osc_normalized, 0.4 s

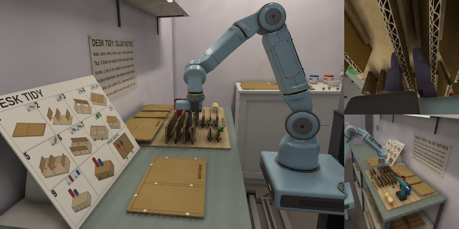R 466 42 918, 0 0 -100, 100 3 0, 15. Base. Camera 381 976 1205, 18 -95 -26, -98 -18 -3

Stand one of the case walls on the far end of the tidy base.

[0.000, 0.000, 0.000, 0.000, 0.000, 0.000, 1.00, 0.000, 0.000, 0.000]
